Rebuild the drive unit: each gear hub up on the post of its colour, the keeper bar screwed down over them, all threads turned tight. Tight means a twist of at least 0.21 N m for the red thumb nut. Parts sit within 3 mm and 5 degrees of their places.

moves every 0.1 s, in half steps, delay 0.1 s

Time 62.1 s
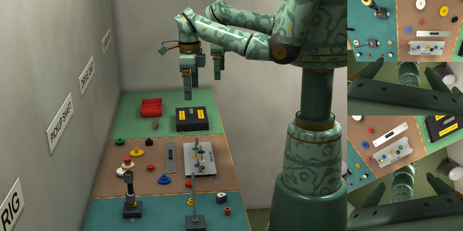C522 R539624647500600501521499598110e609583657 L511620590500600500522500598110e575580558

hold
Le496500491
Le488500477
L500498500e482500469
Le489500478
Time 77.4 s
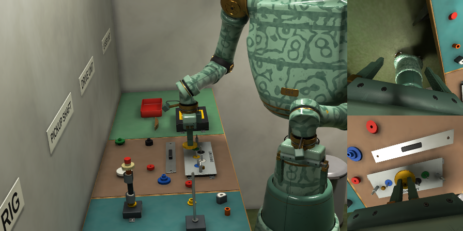C522 R512687633499600500499500600013e548628696 L584674531500600500418500557110e640635574

R507510500
hold
hold
hold
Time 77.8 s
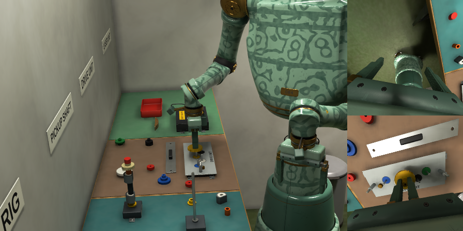C522 R513689633500600500499500600013e549628696 L584674531500600500418500557110e640635574

R504504502
R508508504
R507506502
R503502500
R500504500
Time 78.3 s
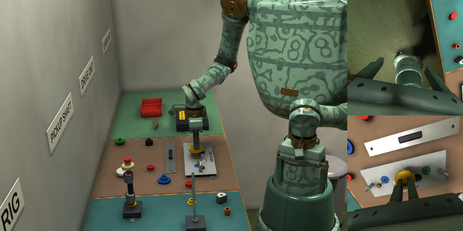C522 R515690633500600500499500600013e549628696 L584674531500600500418500557110e640635574

R500508500
R500510500
R500510500
hold
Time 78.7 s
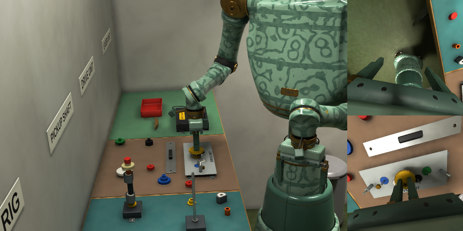C522 R514692633499600500499500600013e549628696 L584674531500600500418500557110e640635574

hold
hold
R501510502
R501520502
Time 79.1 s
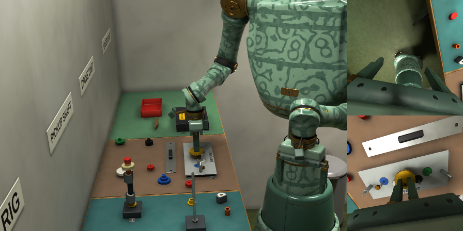C522 R514693633500600500499500600013e549629696 L584674531500600500418500557110e640635574

R500522500
R500518500
R500510500
R500506500500500500510
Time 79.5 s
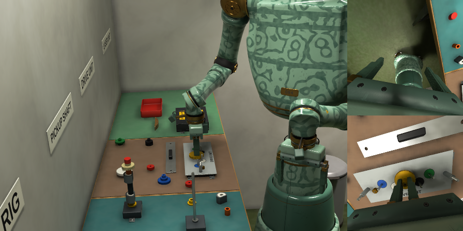C522 R514697633500600500499500600013e549629695 L584674531500600500418500557110e640635574

R500502500500500500508
R501502502
hold
hold
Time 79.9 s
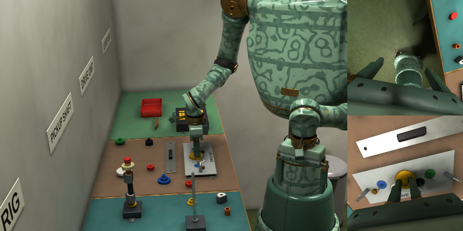C522 R514697633500600500499500600021e549629695 L584674531500600500418500557110e640635574

hold
R500472500
R496444495499500498504
R476446471
R457466445500500500506
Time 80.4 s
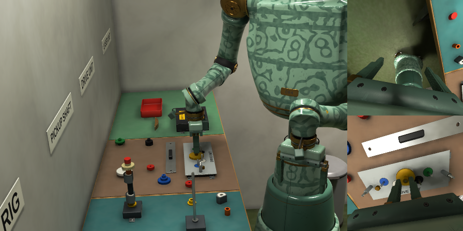C522 R514690632500600500499500600025e548629693 L584674531500600500418500557110e640635574

R442484429
R437496425502500499505
R438504424
R439508425498500501504
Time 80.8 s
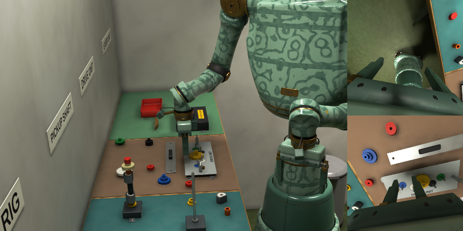C522 R501687617501600500499500600035e536634676 L584674531500600500418500557110e640635574

R441510427
R443512430498498501503
R451510441
R465508456
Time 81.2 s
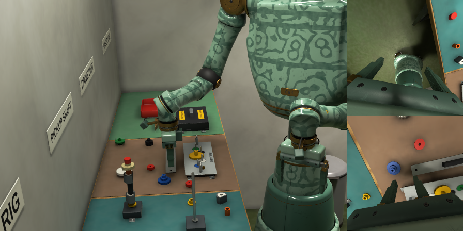C522 R488690601501600500498500600042e527632660 L584674531500600500418500557110e640635574

R483508478
R495506494
hold
hold
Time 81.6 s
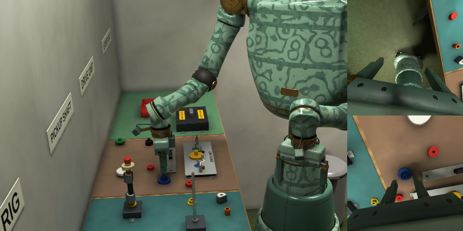C522 R485692597501600500498500600042e525632656 L584674531500600500418500557110e640635574

R497516500501502502492
R497532500501502502477
R497532500
R498526501
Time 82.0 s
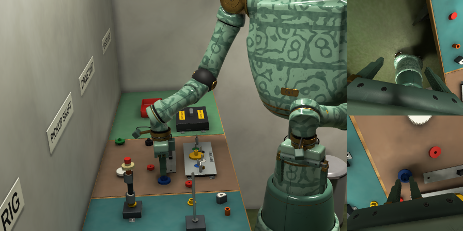C522 R484696597500600500499500600019e525632655 L584674531500600500418500557110e640635574

R501516502
R501508502
hold
hold
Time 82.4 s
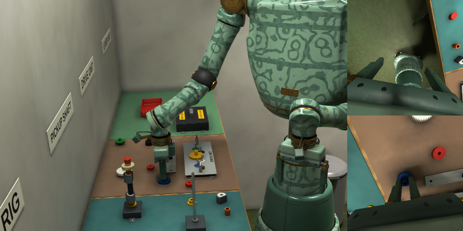C522 R484699597500600500499500600019e525631655 L584674531500600500418500557110e640635574

R500504500500500500481
hold
hold
hold
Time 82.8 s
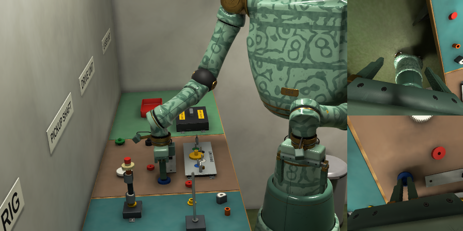C522 R484699597500600500499500600013e525631654 L584674531500600500418500557110e640635574

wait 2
R502468499
R506434501
R525422516
R551430532
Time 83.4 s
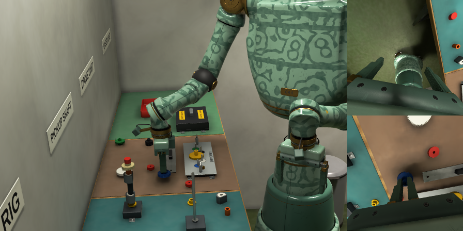C522 R486688598499600500499500600013e527632658 L584675531500600500418500557110e640635574

R575458547500498497500
R589486556
R594498559502500499500
R591502559
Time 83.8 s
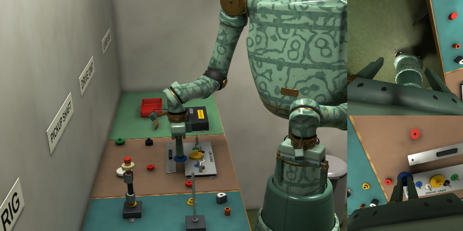C522 R506682611499600500498500600013e540635671 L584674531500600500418500557110e640635574

R572514546
R547526530
R522522513
R506512505
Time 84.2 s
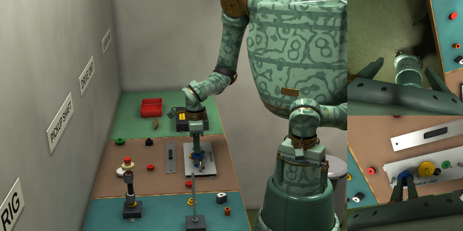C522 R515686616500600500498500600013e547635680 L584674531500600500418500557110e640635574

hold
R500500500
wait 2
R500504500
R498506501
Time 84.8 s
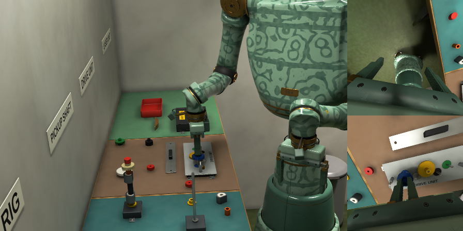C522 R515687616500600500498500600013e547635680 L584674531500600500418500557110e640635574

R498506501
R499508498
R500510500
R500510500e492498503
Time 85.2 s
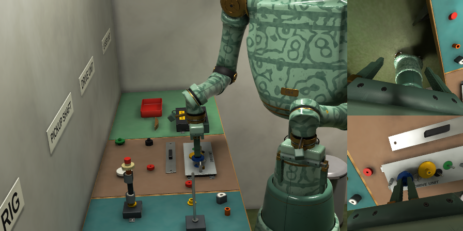C522 R514689616500600500498500600013e547635680 L584674531500600500418500557110e640635574

R500506500
hold
hold
R500510500
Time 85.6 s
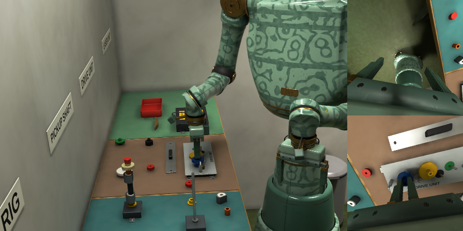C522 R514690616500600500498500600013e546634681 L584674531500600500418500557110e640635574

R500520500
R500520500
R500516500
R500512500
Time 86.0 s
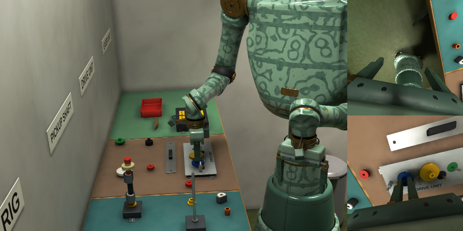C522 R514694616500600500498500600013e545634681 L584674531500600500418500557110e640635574

R500506500500500500510
R500502500500500500508
R501502502
hold
